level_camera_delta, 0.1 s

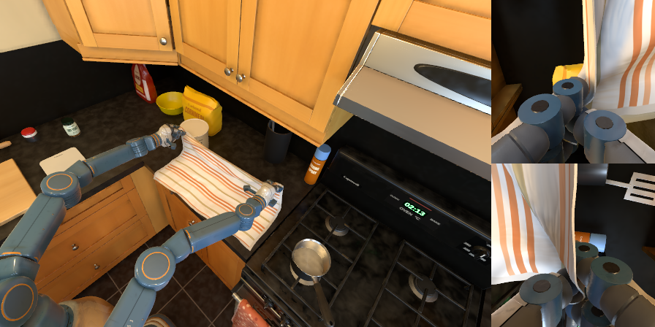R 176 761 571, 58 22 78, 13 -97 18, 0, tips 0 1 113, 23 -1 114, -23 -1 114. L -259 761 881, 66 14 73, -9 99 -10, 0, tips 0 -2 112, 24 4 112, -23 -1 116. Camera 1870, 6 74 67, 100 -8 0

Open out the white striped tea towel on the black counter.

R500506501500500500501t500513488i492491493m508490493 L499506501500500500500t500489490i491506495m507512492
